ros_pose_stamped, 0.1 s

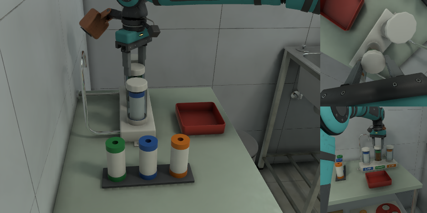R 817 313 166, 0 0 -100, -19 98 0, 56. Camera 157 878 536, 60 -62 -50, -71 -71 3
pose: {position: {x: 0.8166, y: 0.3129, z: 0.1659}, orientation: {x: -0.094, y: 0.996, z: -0.001, w: 0.002}}
gripper: {position: 0.0564}

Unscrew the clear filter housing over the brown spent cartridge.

pose: {position: {x: 0.8150, y: 0.3128, z: 0.1682}, orientation: {x: -0.359, y: 0.933, z: 0.000, w: 0.001}}
gripper: {position: 0.0479}
